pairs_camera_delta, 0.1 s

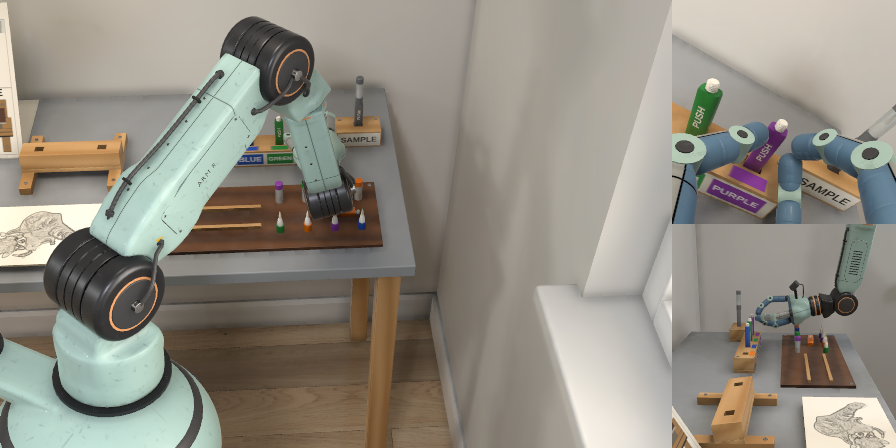R -42 -187 1786, -12 -55 83, 99 -7 9, 16, tips 0 -21 146, 8 10 143, -8 10 143. Base. Camera 2015, 1 -71 -70

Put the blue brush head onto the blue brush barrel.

position x=+10 y=+7 z=-26 rotation rx=-5.4 ry=+4.0 rz=+0.6 grip=+6 thumb thumb_x=+0 thumb_y=+1 thumb_z=+0 index index_x=+7 index_y=+1 index_z=+2 middle middle_x=-7 middle_y=+1 middle_z=+2 | base forward=+0 left=+0 turn_left=+0.0
